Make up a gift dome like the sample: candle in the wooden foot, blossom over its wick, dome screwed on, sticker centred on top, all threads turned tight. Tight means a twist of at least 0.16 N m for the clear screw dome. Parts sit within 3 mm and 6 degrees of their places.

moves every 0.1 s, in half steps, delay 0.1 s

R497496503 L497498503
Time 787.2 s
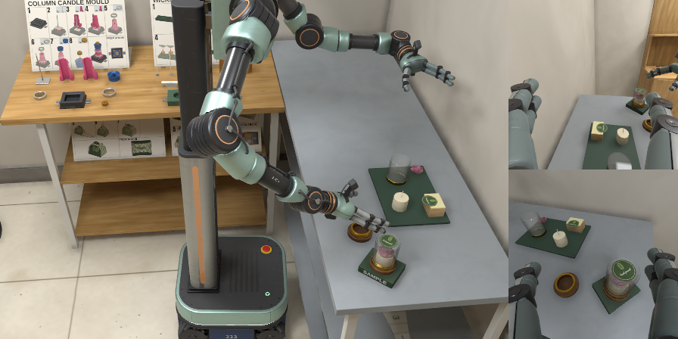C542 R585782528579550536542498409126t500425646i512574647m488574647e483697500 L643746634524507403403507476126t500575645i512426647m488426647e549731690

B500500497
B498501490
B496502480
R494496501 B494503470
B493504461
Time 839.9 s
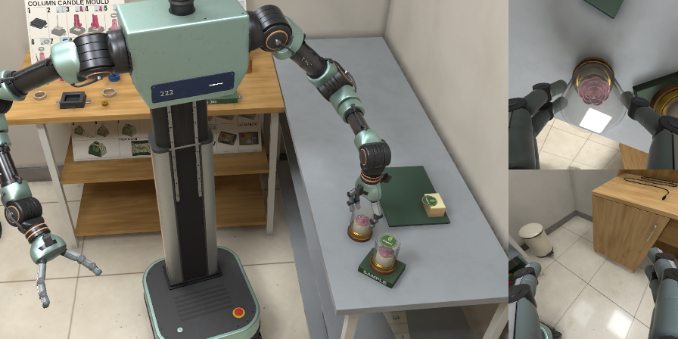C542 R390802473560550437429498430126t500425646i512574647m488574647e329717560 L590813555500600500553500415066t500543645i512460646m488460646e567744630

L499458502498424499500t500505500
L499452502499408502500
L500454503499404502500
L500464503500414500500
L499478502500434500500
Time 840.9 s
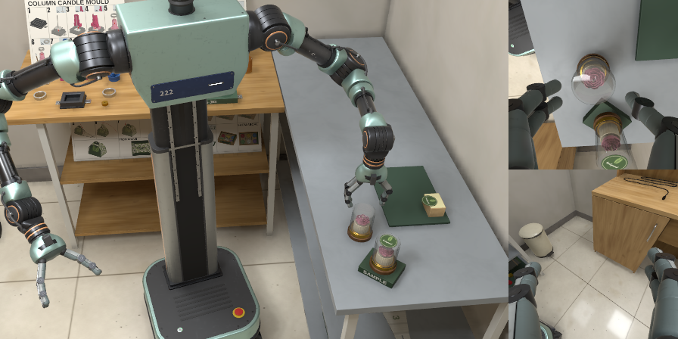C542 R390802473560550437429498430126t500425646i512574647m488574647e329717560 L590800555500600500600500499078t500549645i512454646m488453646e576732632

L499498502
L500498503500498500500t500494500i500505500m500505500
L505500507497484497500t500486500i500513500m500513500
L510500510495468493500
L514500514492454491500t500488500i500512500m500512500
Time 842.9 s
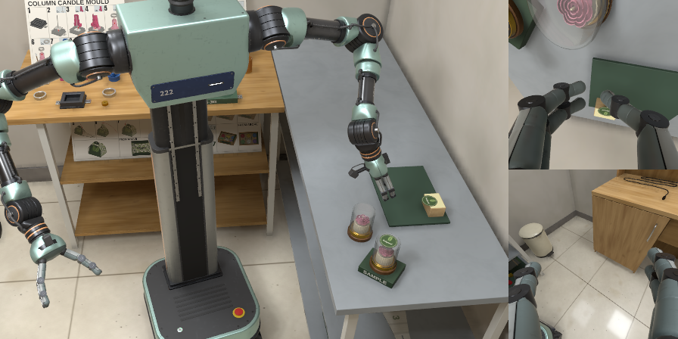C542 R390802473560550437429498430126t500425646i512574647m488574647e329717560 L608801567543590491482518597019t500518645i512482646m488483646e586707639

L520502517473442488500
L520502517472442487500
L521502515470442486500
L520502517470444486500
L520500517470444486500
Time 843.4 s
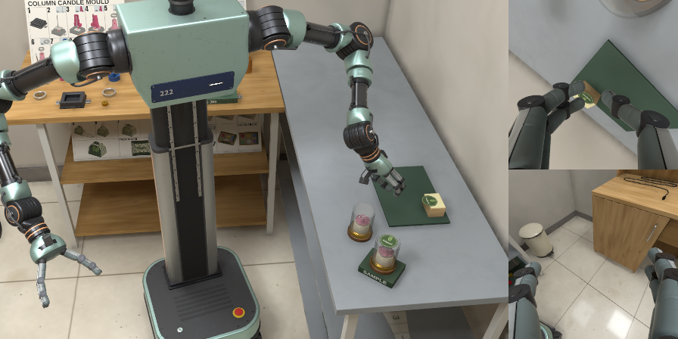C542 R390802473560550437429498430126t500425646i512574647m488574647e329717560 L614802571556582495440545566020t500519646i512482646m488482646e580716644

L518500515469446484500
L520502514467448483500
L521502515467448483500
L520502517467448480500
L520502517465448479500
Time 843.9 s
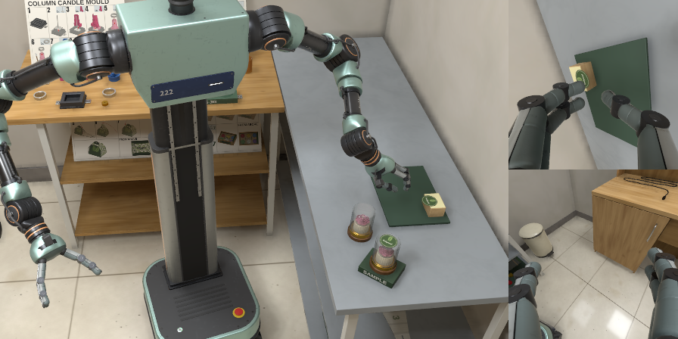C542 R390802473560550437429498430126t500425646i512574647m488574647e329717560 L620802575568573503427567516020t500519646i512482646m488482646e572727646

L521502515465450479500
L521500515465452479500
L521502515464454478500
L521502515462454477500
L521502515464456475500
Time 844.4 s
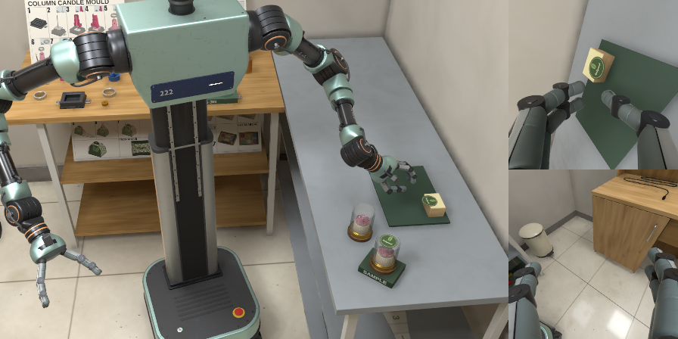C542 R390802473560550437429498430126t500425646i512574647m488574647e329717560 L626802579577562514447575462020t500519646i512482646m488482646e564739643

L521504515462456474500
L521514515463458472500
L520530514466462475500
L515558510478476482500
L513576506
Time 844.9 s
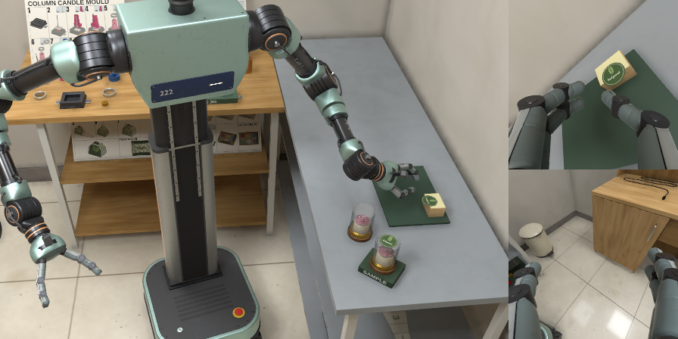C542 R390802473560550437429498430126t500425646i512574647m488574647e329717560 L632807583582550526484565425020t500519646i512482646m488482646e557748637

L513570503
L514548501
L509522502
hold
hold
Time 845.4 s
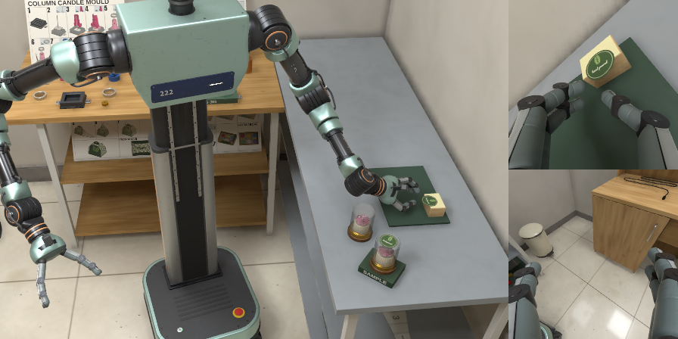C542 R390802473560550437429498430126t500425646i512574647m488574647e329717560 L635820583583549527487564425020t500519646i512482646m488482646e551755628

hold
L509502502
L519504502
L526502503
L526500503
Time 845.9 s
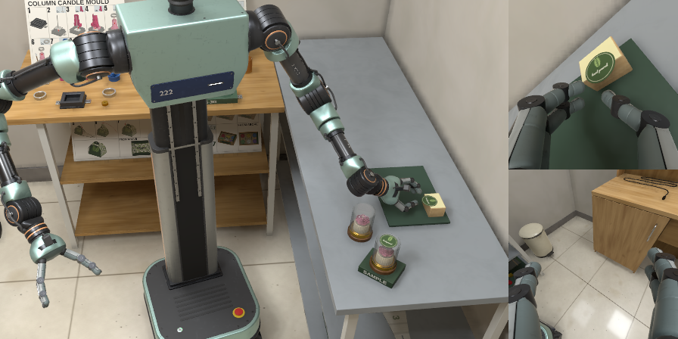C542 R390802473560550437429498430126t500425646i512574647m488574647e329717560 L637821583583549527486564424020t500519646i512482646m488482646e552755627

L523498503
L519498505
L510498503
hold
hold
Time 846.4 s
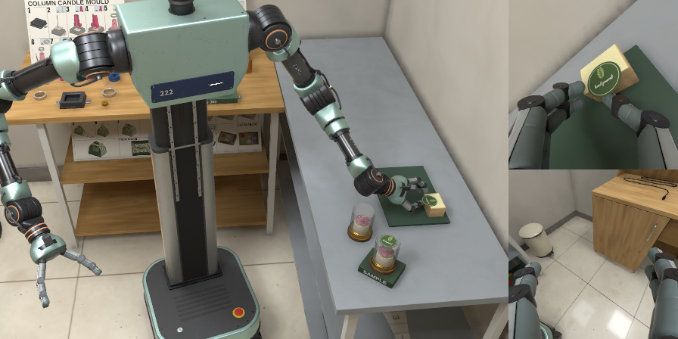C542 R390802473560550437429498430126t500425646i512574647m488574647e329717560 L642821584583549527486564424020t500519646i512482646m488482646e554754626

Lt500496500i500503500m500504500
Lt500495500i500504500
Lt500495500i500504500m500505500
Lt500495500i500504500m500505500
Lt500495500i500504500m500505500
Lt500495500i500504500m500505500
Lt500495500i500504500m500505500
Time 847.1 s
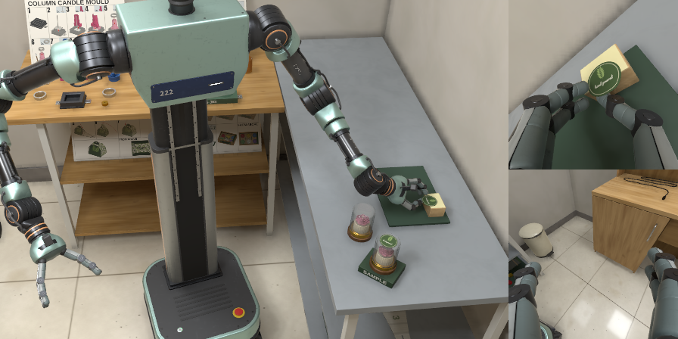C542 R390802473560550437429498430126t500425646i512574647m488574647e329717560 L642821584583549527486564424007t500512646i512487646m488488647e554754626

Lt500495500i500504500m500505500
Lt500496500i500505500m500505500
L500498500512500502500i500505500
L500498500523500503500i500501500m500501500
L500498497530500504500t500495498i500502499m500504499
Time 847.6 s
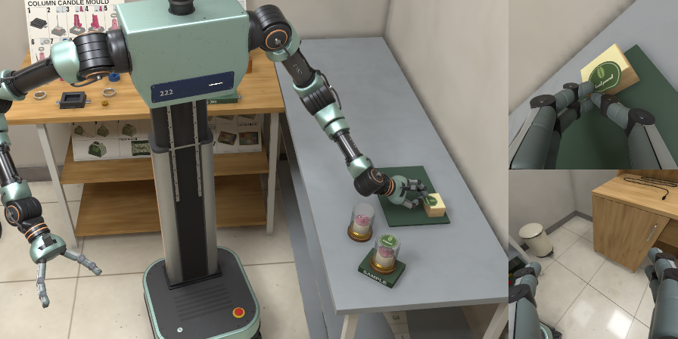C542 R390802473560550437429498430126t500425646i512574647m488574647e329717560 L642821584583549528486566426000t500506646i512493647m488495647e554754625

L501496496533500504500t500492496i500505497m500506497
L501494496534500502500t500491495i500506497m500507496
L500494497536502504500t500494497i500503498m500504498
L500494500536500504500t500495498i500502499m500502499
L498494499532500503500m500503499
